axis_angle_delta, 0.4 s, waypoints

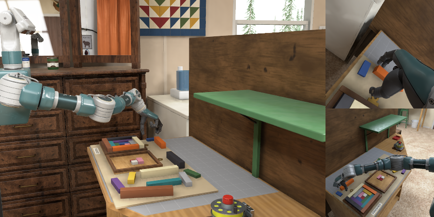R 679 160 68, -2 0 -100, 100 9 -2, 64, tips 15 7 124, 24 86 126, 6 86 125, -10 40 66, -21 39 60. Base. Camera 197 -1480 517, 31 93 -19, 95 -32 -1

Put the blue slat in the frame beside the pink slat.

position: 1.5 3.3 -0.4; rotation: 0.11 -0.94 0.31 1.3; gripper: 6.5; thumb: -0.1 0.0 0.0; index: 0.0 0.0 0.0; middle: 0.0 0.0 0.0; ring: 0.0 0.0 0.0; little: 0.0 0.0 0.0
base: 0.0 0.0 0.0
